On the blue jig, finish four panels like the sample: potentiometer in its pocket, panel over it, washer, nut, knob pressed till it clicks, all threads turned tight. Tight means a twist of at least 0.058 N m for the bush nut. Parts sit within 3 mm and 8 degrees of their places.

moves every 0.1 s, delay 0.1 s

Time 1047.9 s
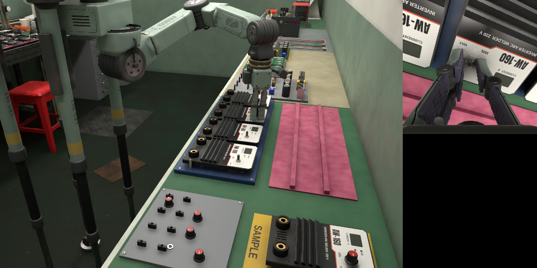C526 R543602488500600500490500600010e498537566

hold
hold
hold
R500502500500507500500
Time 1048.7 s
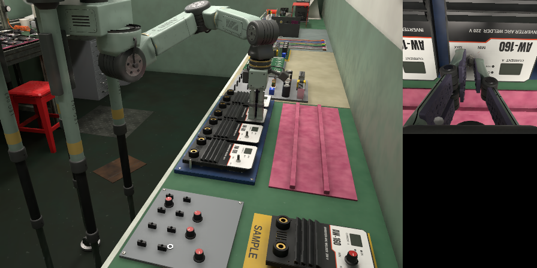C526 R543602487500600500545500589010e500541566

R498502498500552500500
R498502499500543500500
R498502499500541500500
R498502500500540500500
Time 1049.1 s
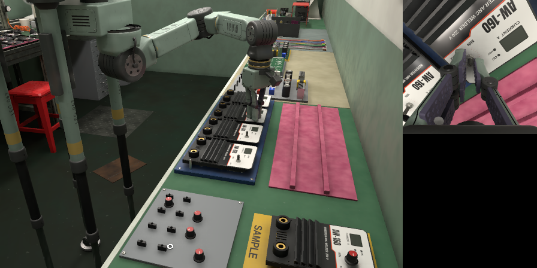C526 R542602486500600500590500543010e502546567

R498502500500541500500
R498502500500541500500
R499502501500540500500
R499502501500540500500
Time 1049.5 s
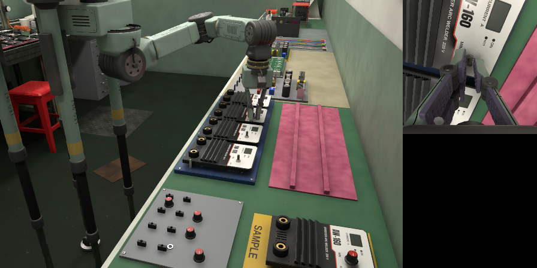C526 R541602486500600500598500481010e502550567

R499502501500540500500
R499502501500540499500
R499502501500540499500
R500502502500540500500
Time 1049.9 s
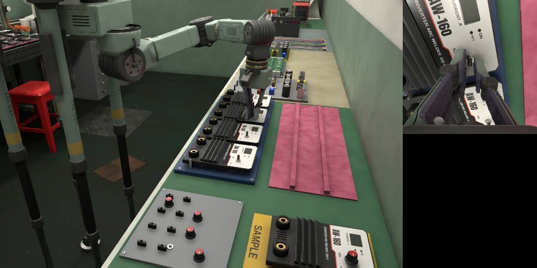C526 R540602486500600500578500437010e503554568

R500502502501540500500e499502502
R500502502500540500500e497494502
R500502502500541500500
R501502502500541500500
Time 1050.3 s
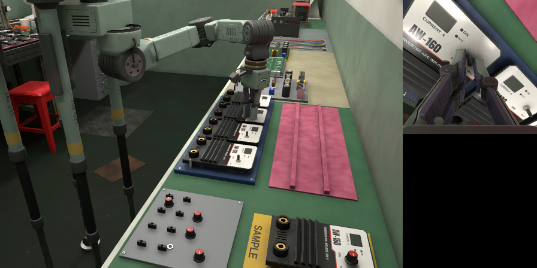C526 R540602487500600500532500405010e502553568

R501502502500540499500
R501502502500537499500
R501502501500528500500
R502502500500519500500e499498501
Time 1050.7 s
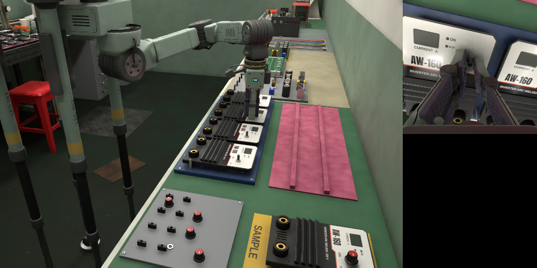C526 R540602488500600500481500402010e502556568

R502502500500515500500e497488501
R502502500500515500500
R501502500500514500500e498497502
R501502500500513499500
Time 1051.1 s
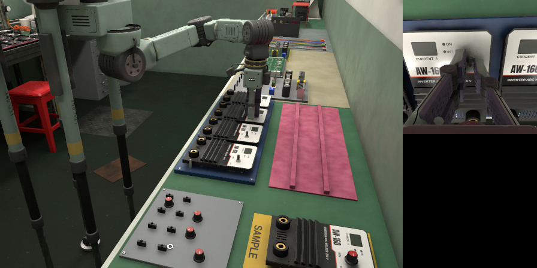C526 R540602488500600500465500406010e501553569

hold
hold
R500500500500500500500
hold
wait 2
